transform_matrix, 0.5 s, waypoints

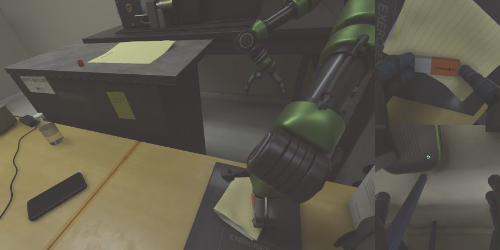R 275 -68 795, -11 -8 -99, 99 -5 -10, 126, tips 0 -75 146, 12 74 147, -12 74 147. L 238 471 790, 0 0 -100, 26 -97 0, 58, tips 0 37 145, 12 -37 147, -12 -37 147. Camera 252 729 1219, 38 -70 -60, -91 -38 -13
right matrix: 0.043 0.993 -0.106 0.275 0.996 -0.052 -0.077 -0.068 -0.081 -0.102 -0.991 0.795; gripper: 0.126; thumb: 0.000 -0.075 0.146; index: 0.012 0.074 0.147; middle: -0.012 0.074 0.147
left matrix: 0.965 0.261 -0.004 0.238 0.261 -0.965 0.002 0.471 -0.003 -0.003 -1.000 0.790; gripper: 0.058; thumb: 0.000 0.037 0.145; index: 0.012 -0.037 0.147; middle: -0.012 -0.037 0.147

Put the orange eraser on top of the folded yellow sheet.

right matrix: 0.043 0.993 -0.106 0.275 0.996 -0.052 -0.077 -0.068 -0.082 -0.102 -0.991 0.795
left matrix: 0.965 0.261 -0.004 0.237 0.261 -0.965 0.001 0.471 -0.004 -0.002 -1.000 0.789; gripper: 0.070; thumb: 0.000 0.045 0.146; index: 0.012 -0.042 0.147; middle: -0.012 -0.042 0.147
